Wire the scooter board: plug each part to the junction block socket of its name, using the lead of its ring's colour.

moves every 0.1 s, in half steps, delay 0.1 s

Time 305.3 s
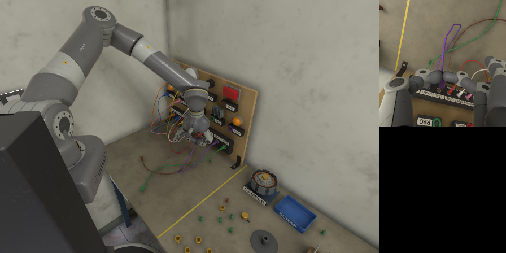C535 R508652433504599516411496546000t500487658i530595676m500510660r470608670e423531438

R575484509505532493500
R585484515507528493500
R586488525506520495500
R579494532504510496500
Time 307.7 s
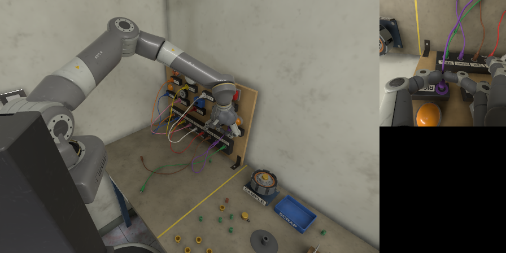C535 R541648445516596522428496569000t500488658i530597675m500511660r470598675e441539436

R502488509509500492500t500507495m500491496
R506492510t500508494m500490495
R508496512t500507496i500499500m500488493
R510496515
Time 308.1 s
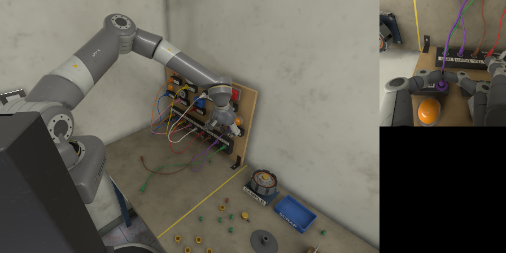C535 R541647446521594527428496570000t500487658i530595676m500511661r470595676e440537436

R512496516
R513498515
R515498516
R517498519
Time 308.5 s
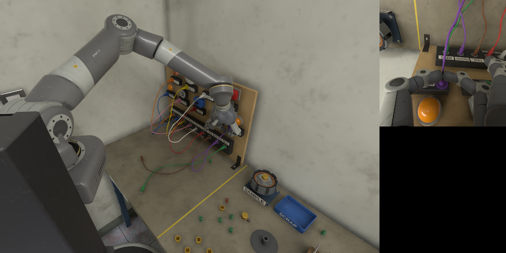C535 R542646446521594526428496570000t500487658i530594676m500511661r470595676e440537435

R519498521
hold
hold
R512498513t500506497i500503499m500489494r500502499
R502498506t500502498i500513494m500495496r500510495
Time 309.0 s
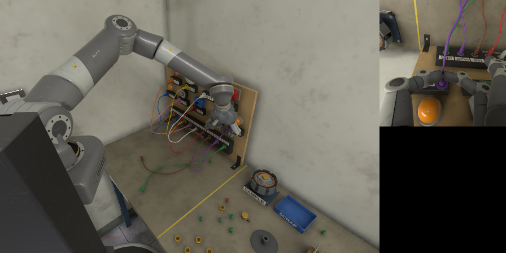C535 R542646446520594526428496570000t500487657i530594676m500511660r470595676e441537435

R485496492t500496500i500525485m500502499r500519490
R465494475t500495500m500505500r500522486
R439494455499494499500t500495500i500516489m500506500r500517488e460474503
R425496446497490500500i500510492m500504501r500508494e454474503
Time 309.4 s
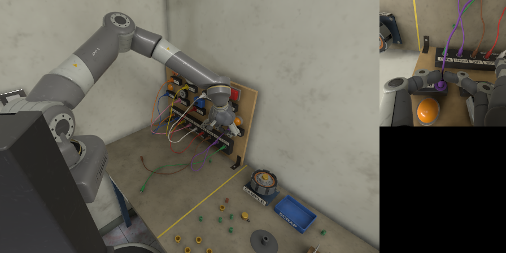C535 R537646443521594527428496569006t500484658i530617663m500513660r470615665e435533436

R417506448491484505500r500506495e459478502
R412512452487478509500t500501500r500508493e460484503
R410516459482474510500t500503499i500501499m500497498r500505496e458494507
R410520468481472512500t500502500i500503497m500498500r500504496e455504510
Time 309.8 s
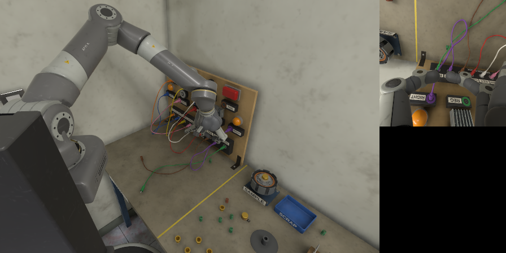C535 R521647433516596524420498561011t500482658i530622660m500516660r470621661e428529436

R410528473478472511500t500502499i500502498m500496498r500500499e451514514
R411534478475472511500t500504498i500498501m500493497r500496503e442520516
R409536482474474513500t500499500i500503497m500500501r500503497e438528517
R405538483474476513500t500501500i500503497m500498500r500504496
